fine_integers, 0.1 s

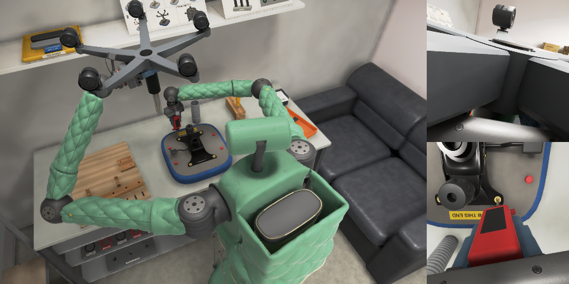R 840 -20 1008, -1 0 -100, -5 100 0, 42. L 533 146 1632, -4 -100 7, -100 4 0, 49. Base. Camera -407 455 2251, 58 -34 -74, -53 -85 -3
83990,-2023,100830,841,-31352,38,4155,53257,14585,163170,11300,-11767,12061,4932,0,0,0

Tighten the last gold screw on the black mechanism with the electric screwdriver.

83991,-2069,101935,1119,-31338,44,3183,53163,14557,163627,11309,-11795,12063,3954,9,-1,-1
